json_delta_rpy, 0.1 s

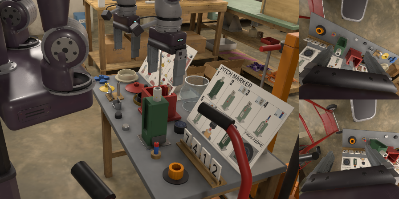R 285 -300 423, 0 0 -100, 0 100 0, 94. L 350 -19 400, 0 0 -100, 0 100 0, 94. Base. Camera -217 -861 743, 55 69 -47, 79 -61 4

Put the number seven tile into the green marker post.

{"right": {"position": {"x": -0.1, "y": 0.1, "z": 0.0}}, "left": {"position": {"x": -0.1, "y": -0.2, "z": 0.4}}}
